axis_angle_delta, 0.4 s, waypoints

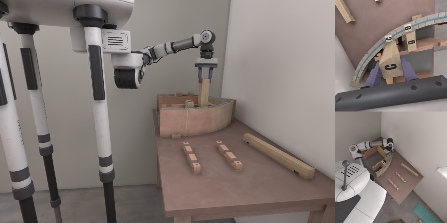R 663 33 290, 0 0 -100, -96 26 0, 44. Base. Camera 110 -807 386, 36 89 -27, 93 -37 2

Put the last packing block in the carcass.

position: 0.0 0.0 -1.0; rotation: -0.86 0.45 0.22 0.1; gripper: 3.4
base: 0.0 0.0 0.0
